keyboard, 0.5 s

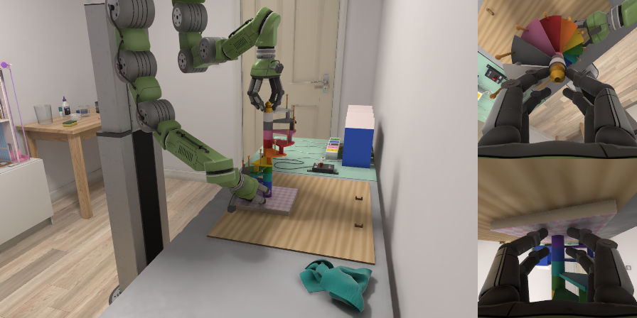R 55 480 1050, 44 61 65, -83 0 56, 28, tips 18 -21 146, 18 23 145, -18 22 146, -18 -22 146. L 85 188 1123, 0 100 0, -91 0 -42, 23, tips 19 20 147, 18 -20 147, -18 -18 146, -18 18 147. Base. Camera 1310, 0 31 95, 100 1 0

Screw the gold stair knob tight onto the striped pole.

L> thumb 0 4 0 index 0 -3 0 middle 0 7 0 ring 0 -7 0
